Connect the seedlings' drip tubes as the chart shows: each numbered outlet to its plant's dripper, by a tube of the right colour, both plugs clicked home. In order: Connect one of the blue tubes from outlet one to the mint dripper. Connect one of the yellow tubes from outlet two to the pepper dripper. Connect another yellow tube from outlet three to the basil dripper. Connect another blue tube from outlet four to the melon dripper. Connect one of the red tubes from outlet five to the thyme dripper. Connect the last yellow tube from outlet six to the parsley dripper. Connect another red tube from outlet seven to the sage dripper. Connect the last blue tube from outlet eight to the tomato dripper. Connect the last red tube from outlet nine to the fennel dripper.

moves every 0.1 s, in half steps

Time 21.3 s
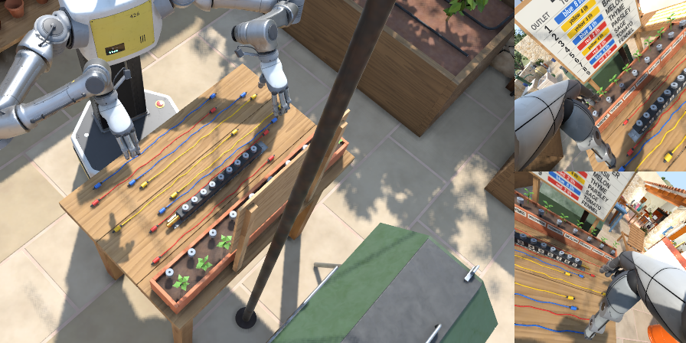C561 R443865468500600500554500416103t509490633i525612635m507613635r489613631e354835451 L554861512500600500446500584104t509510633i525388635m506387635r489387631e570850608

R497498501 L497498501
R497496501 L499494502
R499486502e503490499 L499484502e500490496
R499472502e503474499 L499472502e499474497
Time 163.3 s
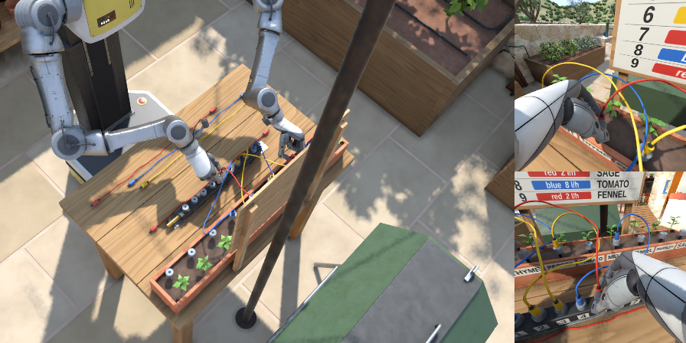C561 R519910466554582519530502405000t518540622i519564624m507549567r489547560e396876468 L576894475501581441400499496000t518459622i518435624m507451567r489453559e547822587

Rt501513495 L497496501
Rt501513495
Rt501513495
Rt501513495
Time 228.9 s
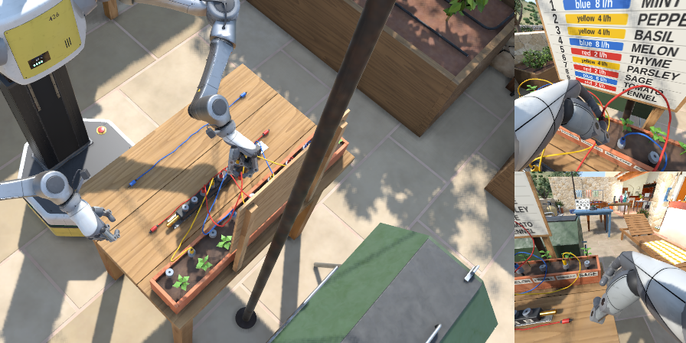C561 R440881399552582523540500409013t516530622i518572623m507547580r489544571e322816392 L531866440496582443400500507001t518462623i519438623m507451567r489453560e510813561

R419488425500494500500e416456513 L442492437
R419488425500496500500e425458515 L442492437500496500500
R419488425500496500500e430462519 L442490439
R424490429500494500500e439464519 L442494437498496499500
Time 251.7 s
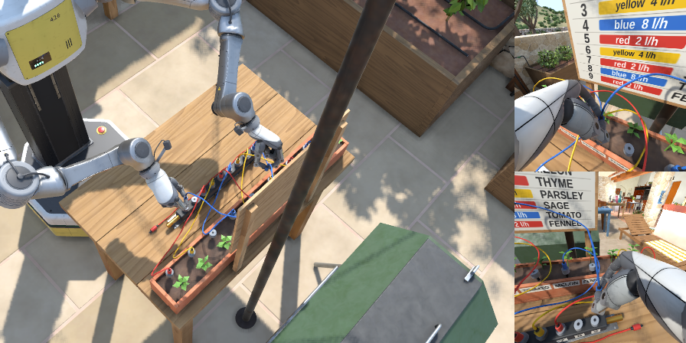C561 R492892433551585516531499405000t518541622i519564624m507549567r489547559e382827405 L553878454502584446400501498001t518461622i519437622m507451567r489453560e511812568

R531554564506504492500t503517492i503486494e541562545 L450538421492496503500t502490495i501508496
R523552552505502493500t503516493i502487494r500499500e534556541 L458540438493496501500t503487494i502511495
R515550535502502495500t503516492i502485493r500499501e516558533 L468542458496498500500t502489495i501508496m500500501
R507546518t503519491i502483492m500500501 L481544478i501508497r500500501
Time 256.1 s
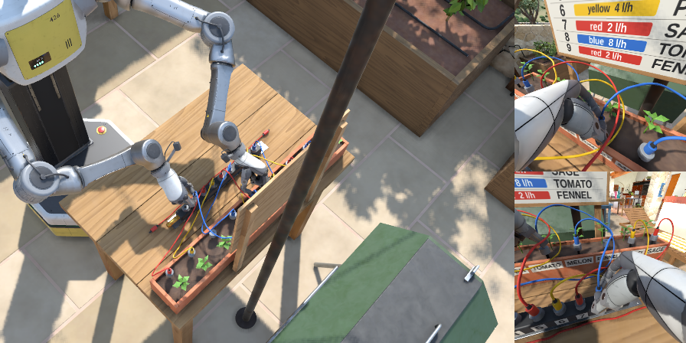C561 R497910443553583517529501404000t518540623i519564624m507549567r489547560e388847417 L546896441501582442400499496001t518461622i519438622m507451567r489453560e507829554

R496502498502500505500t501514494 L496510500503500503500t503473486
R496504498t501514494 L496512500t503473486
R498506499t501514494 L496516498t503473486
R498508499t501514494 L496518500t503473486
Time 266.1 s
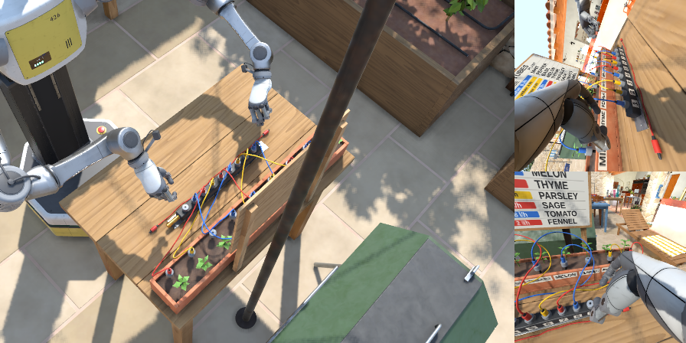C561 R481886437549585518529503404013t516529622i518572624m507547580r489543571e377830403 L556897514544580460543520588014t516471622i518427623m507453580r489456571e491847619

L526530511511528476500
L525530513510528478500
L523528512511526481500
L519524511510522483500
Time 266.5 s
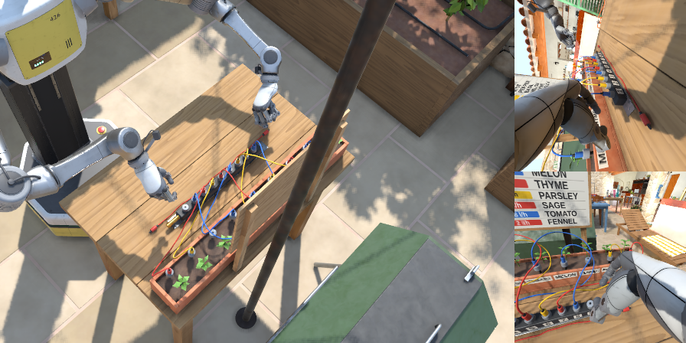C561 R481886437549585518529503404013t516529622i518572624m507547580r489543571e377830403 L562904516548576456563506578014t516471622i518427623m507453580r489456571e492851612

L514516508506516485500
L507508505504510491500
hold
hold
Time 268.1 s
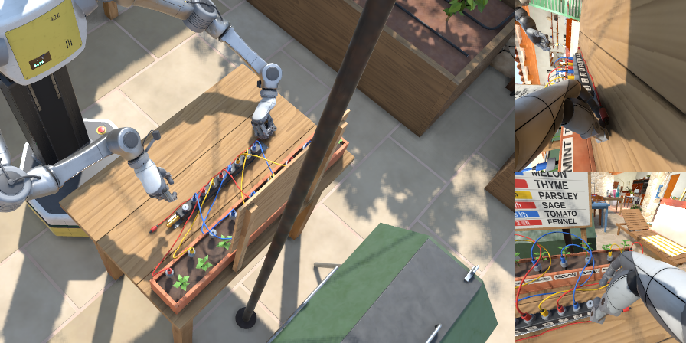C561 R481886437549585518529503404013t516529622i518572624m507547580r489543571e377830403 L563927518549574454568501574000t518457622i519438624m507453580r489456571e490862601

L486500511t501496500i501505500
L483502514i501505500
L485502513t500499500i500501500
L485502513t501489495i502511494m500500499r500500499
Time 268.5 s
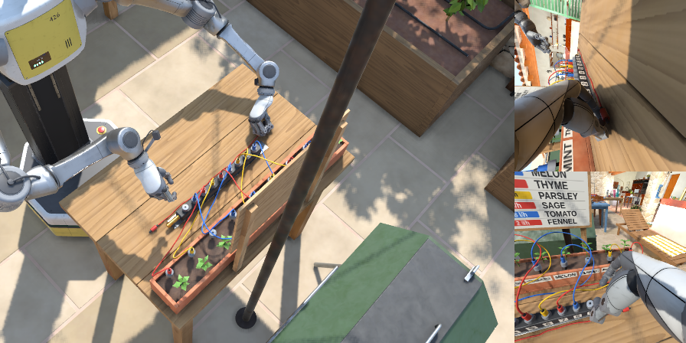C561 R481886437549585518529503404013t516529622i518572624m507547580r489543571e377830403 L561927520549574454568500574000t519455622i519441624m507453580r489456571e489862605

L483502514t502479489i504520487m500500496r500500497
L483502514t504473485i506525482r500500497
L484502512t503474485m500500497r500500497
L486500511t503475486m500500497r500500497
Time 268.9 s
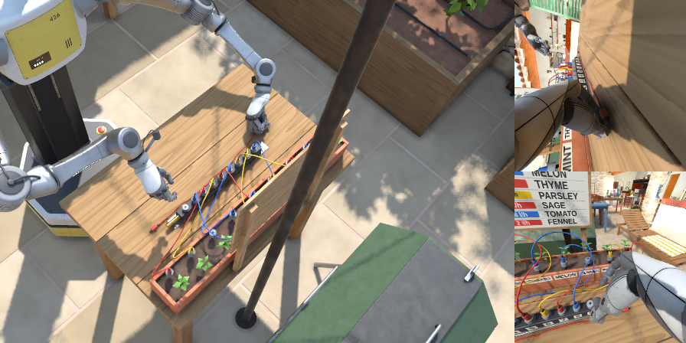C561 R481886437549585518529503404013t516529622i518572624m507547580r489543571e377830403 L558927523549574454568500574000t519453621i520443623m507453576r489456567e487862609

L487500510t503475486m500500497r500500497
Lt503475486m500500497r500500497
Lt503475486m500500497r500499497
Lt503475486m500500497r500499497
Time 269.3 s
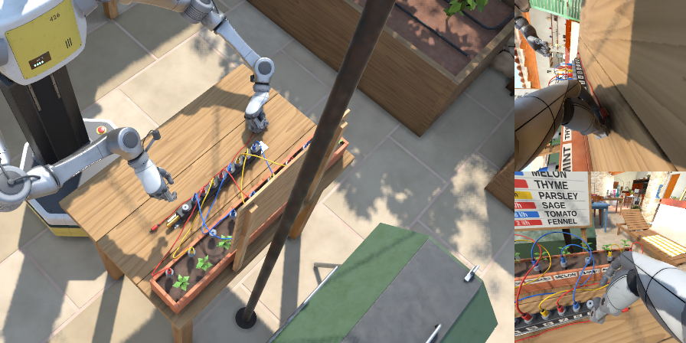C561 R481886437549585518529503404013t516529622i518572624m507547580r489543571e377830403 L557927523549574455568500574000t519453621i520443623m507453571r489456563e486862611

Lt503475486m500500497r500499497
Lt503475486m500499497r500499498
L499496497t503475486
L505484489501496498500t503475486r500499499
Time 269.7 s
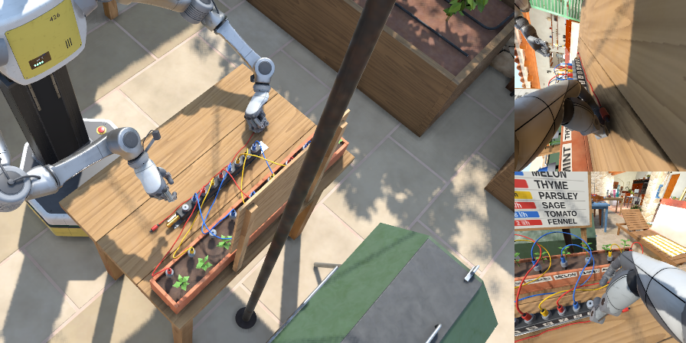C561 R481886437549585518529503404013t516529622i518572624m507547580r489543571e377830403 L557927523549574455567500574000t519453621i520443623m507452568r489454561e486862611

L512464477499494497500t503475486r500499499
L516442468499492497500t503475486e526466492
L520428461499488497500t503475486e533450495
L521418457497486497500t503475486e536442494
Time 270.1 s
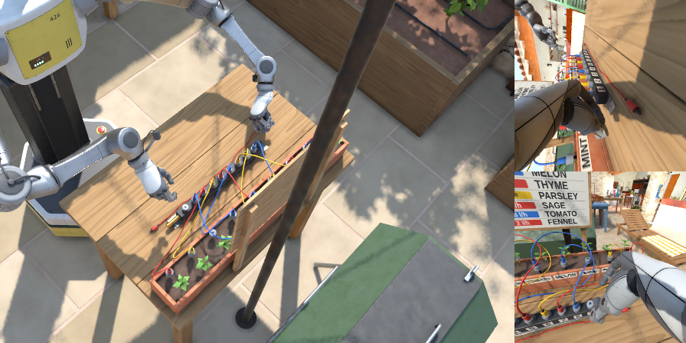C561 R481886437549585518529503404013t516529622i518572624m507547580r489543571e377830403 L562914516554573458562499579000t519453621i520443623m507452568r489453560e491855610

L518414455496486498500t503475486e536436492
L515410456496484498500t503475486e536428492
L512410459497484497500t505476486e534424493
L505416465499484497500t504481489i504519487m500499498r500499498e530420491
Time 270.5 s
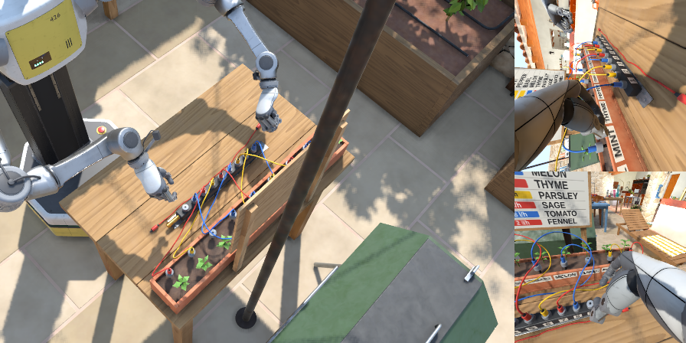C561 R481887437549585518529503404013t516529622i518572624m507547580r489543571e377830403 L566896507560572464551500586000t519453621i520443623m507452568r489453560e498838610

L500422470499484497500t503487493i503513491m500499497e526418490
L499428473497486497500t501493496i502508495r500499498e523418488
L496434479497488497500t500499499i501501499m500499497r500499498e519422487
L495442482499488497500t499503500i500498500m500499500r500499500e516424483
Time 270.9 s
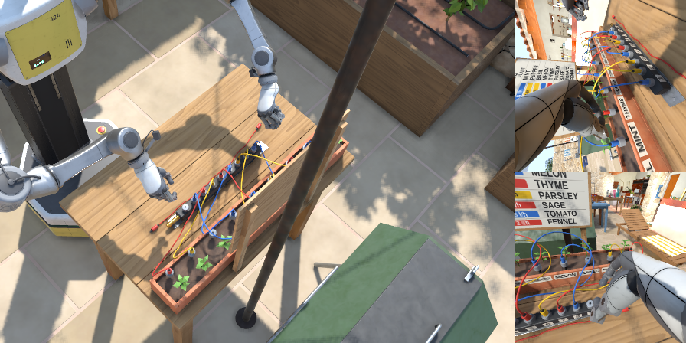C561 R481886437549585518529503404013t516529622i518572624m507547580r489543571e377830403 L566881502565570470542500591000t519454621i520442623m507450564r489453558e503819609

L494450484499486497500i500498500m500501504r500501503e513430482
Re502500501 L495454487499486497500m500502506r500502505e509432480
L495456487499486497500t501495499i501505498m500502506r500502505e507434479
L496460489499484497500t499505501i499497501m500501512r500503511e503446484
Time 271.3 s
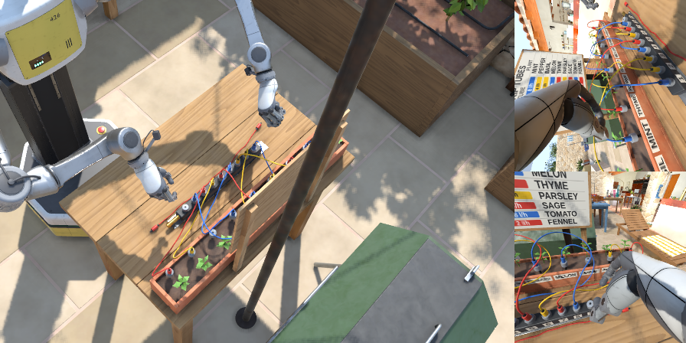C561 R481886437549585518529503404013t516529622i518572624m507547580r489543571e377830403 L566871499569568477531501595000t519455621i521442622m507452571r489455563e505803606

L494464493499482497500t499502502i499500502e502470490
L493464495500478496500t500500501e501488494
L488462497500472496500t500498500i500502500e500510500
L484468502500468496500t501496498i501504497r500500499e500538504
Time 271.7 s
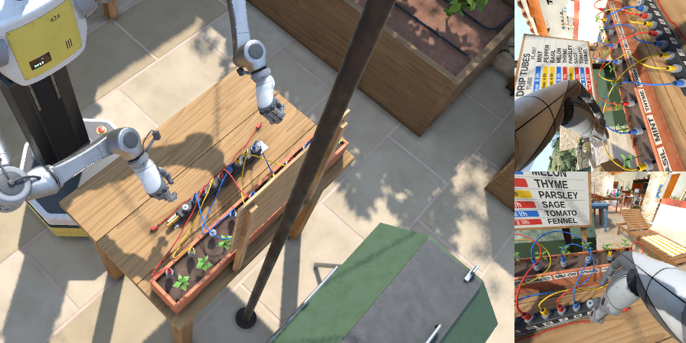C561 R481886437549585518529503404013t516529622i518572624m507547580r489543571e377830403 L565864499573567490513501599000t519456622i520441624m507453580r489457572e505799606

L486472507501464494500t503486493i503514490m500500497r500500497e502556505
L492490514501460494500t505477488i505522484r500500497e502576495
L497504523501456494500i505520486m500500496r500500497e503586488
L495514531501452492500t503485493i503514491m500500497r500500497e501588483
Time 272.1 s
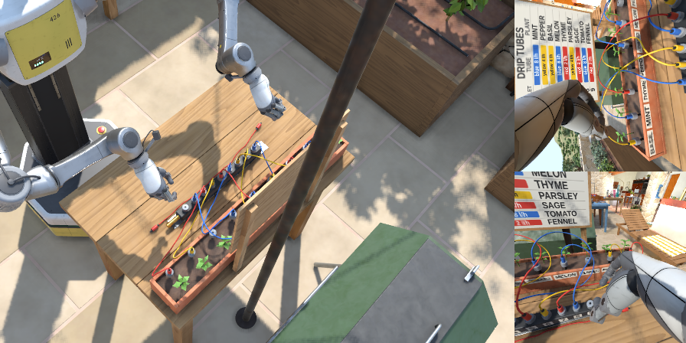C561 R481887437549585518529503404013t516529622i518572624m507547580r489543571e377830403 L564863504575565513483500599000t519453620i520444621m507453576r489457568e505813607

L487518538501452492500t502492496i503509495m500500497r500500497e498576484
L480516546501454492500t500498499i501503498m500500497r500500497e497564481
L471516551503456493500t499504501i498497501m500500497r500499497
L468514553503458493500t499504501i496496501m500500497r500499497
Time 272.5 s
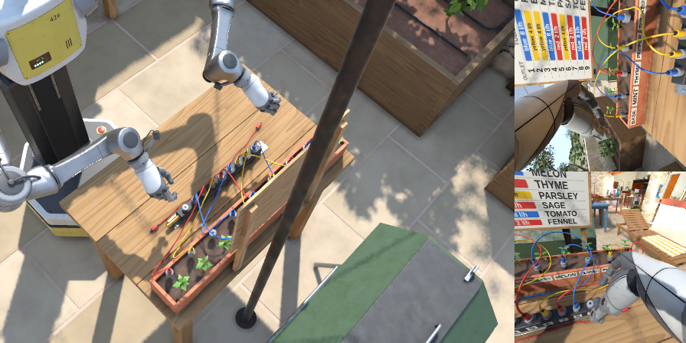C561 R481886437549585518529503404013t516529622i518572624m507547580r489543571e377830403 L560867515569561538452500588000t519456621i520442622m507452572r489456564e504825605

L464510552503462493500m500500497r500499498
L465506550502466495500t501496499i501504498m499500500r500499500e500514491
L466502546502472496500t503485493i503515491m500500501r500499501e501504494
L470498539503476497500t505476487i505523484m500500501r500499500e501506494
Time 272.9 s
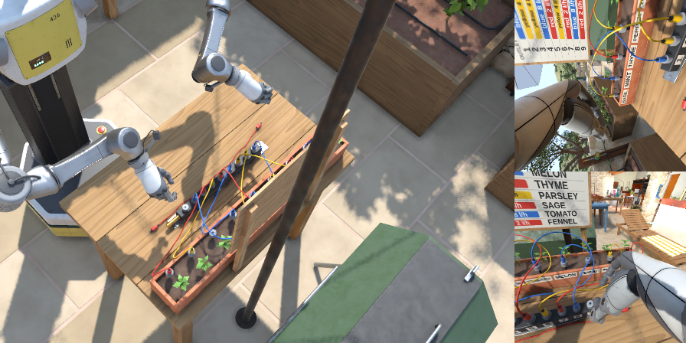C561 R481887437549585518529503404013t516529622i518572624m507547580r489543571e377830403 L552869526561559554434500575000t519454620i520444621m507453571r489455563e503827605

L473498532503480497500t504480489i505519487m500499497r500499498e501510494
L479496523501486498500t503486494i504513492m500500497r500499497e501504494
L485496515501490498500t501492497i502508496m500500497e502502496
Lt500498499i501502499m500499497r500499497
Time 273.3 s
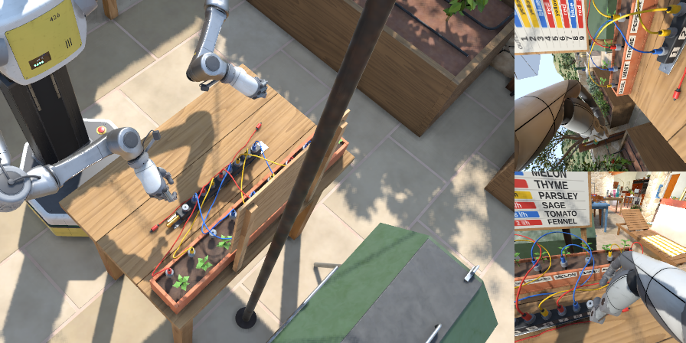C561 R481887437549585518529503404013t516529622i518572624m507547580r489543571e377830403 L548868531556557560427500568000t519454620i520444621m507452568r489454560e503827606

Lt499504502i500496502m500499497
Lt499505501i499496501m500499500r500499500
Lm500501503r500501503
Lt502492496i502509495m500501505r500502505
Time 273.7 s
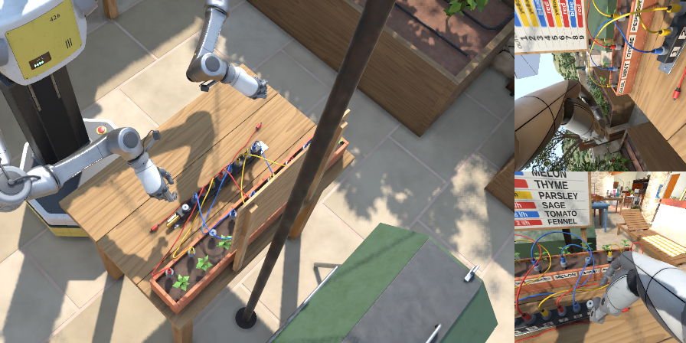C561 R481886437549585518529503404013t516529622i518572624m507547580r489543571e377830403 L549868531556557560427500568000t518459621i520440622m507452568r489454561e503827605

Lt504480491i504519488
Lt505475488i504522485m500500501r500500501
Lt504481491i504517489m500499497r500499497
Rt500501500i500498500 Lt503486493i504514491m500500498r500499497
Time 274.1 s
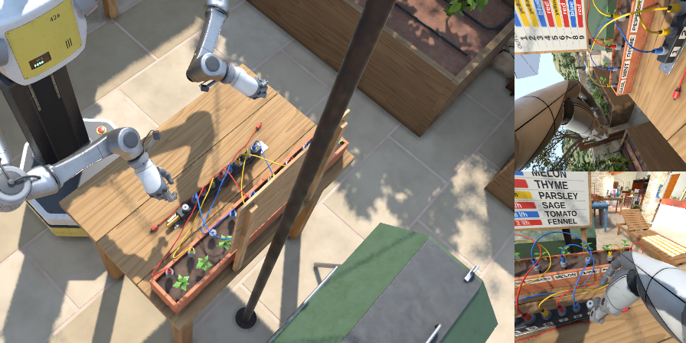C561 R481886437549585518529503404013t516529622i518572624m507547580r489543571e377830403 L549868531556557560427500568000t519454619i520444620m507452569r489454561e503827605

Rt500502499i500497499 L497504501500504500500t502493496i503507495m500501500r500501500
Rt500506499i501493498m500500498r500500498 L498512499499512502500t499507501i500493501m500499504r500501506
Rt500501500i500499500m500501500r500500501 L498522499500520504500t497518503i498482504m500500506r500501506
Rm500500501r500500501 L500530500500528504500t497519503i496481504m500500507r500501506
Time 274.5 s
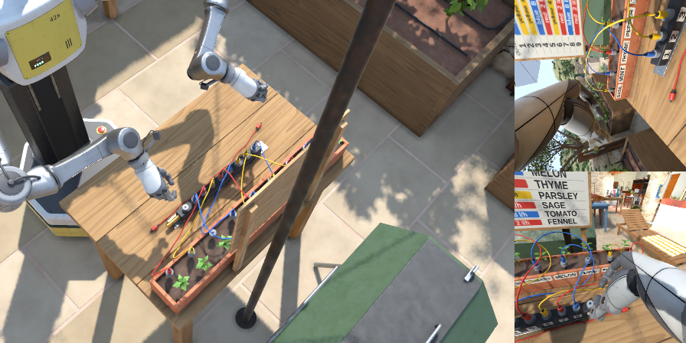C561 R481886437549585518529503404007t517533622i518567623m507547579r489543570e377830403 L549872530560558555433499574000t518461620i521437622m507452572r489455566e502827608

L501536498500534504500t498512502i497489502m500500506r500501505
Ri500501500 L501540498499538506500t500503500i499498500m500501505r500501504
L501540498498540505500t500499500
L502540501498538505500i499502500
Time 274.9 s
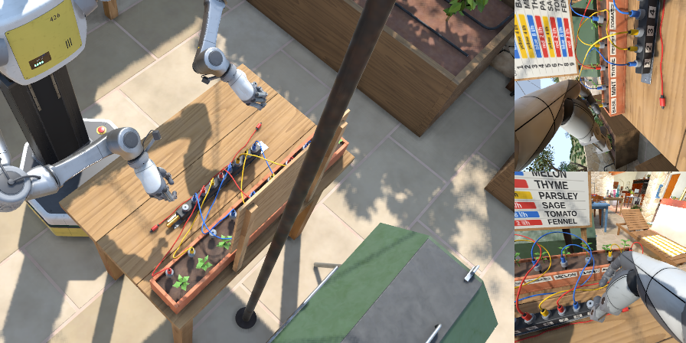C561 R481886437549585518529503404010t517531622i518570624m507547580r489543572e377830403 L550882529571561535458496591016t516472622i518426624m507453580r489456571e499824617

L504542502499538508500t500498500
L504542500499538508500i500502500
L504540500498538505500
L505540498498538505500t500499500
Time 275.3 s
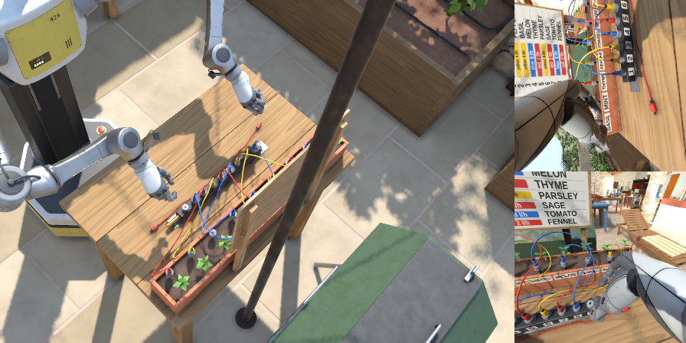C561 R481886437549585518529503404010t517531622i518570624m507547580r489543572e377830403 L552891528575564515484495599013t516470622i518428624m507453580r489456571e495822624

L504540500499538506500i500501500
L504540500499538506500
L505540498499540508500
L505540498499538508500t500499501i500501500
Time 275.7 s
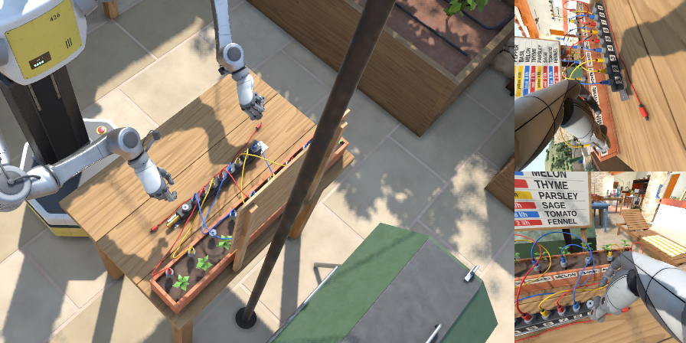C561 R481886437549585518529503404010t517531622i518570624m507547580r489543572e377830403 L553901526573568494513495599012t516470622i518429624m507453580r489456571e493824627

L506542501499538506500
L506542501499538506500
L507540499499538506500
L507540499499538506500
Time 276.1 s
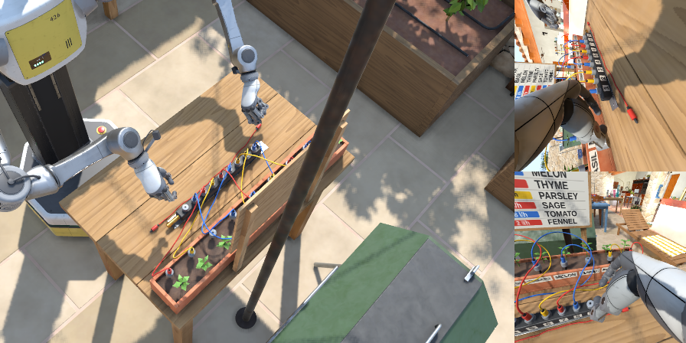C561 R481886437549585518529503404010t517531622i518570624m507547580r489543572e377830403 L555910525565571474541496591011t516469623i518430624m507453580r489456571e492831626

L508540497499536506500
L506538496499536506500
L506522496499532506500
L505502498499526506500
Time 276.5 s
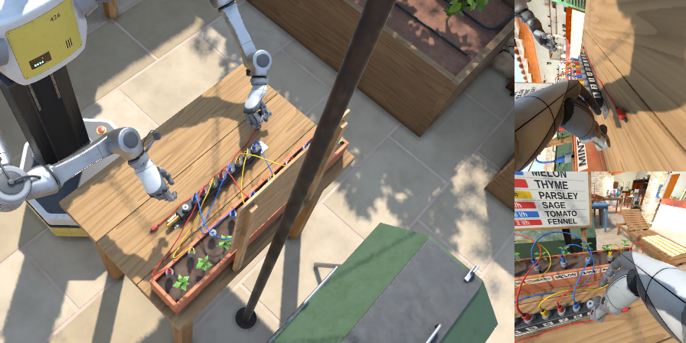C561 R481887437549585518529503404010t517531622i518570624m507547580r489543572e377830403 L556917524553574458563499578011t516469623i518430624m507453580r489456571e494838619

R494496499499498502500 L503476499
R491492500498498505500 L496458498500500500500
R486488502493498510500 L494462499502484496500
R482484505491496516500 L491476500502474496500
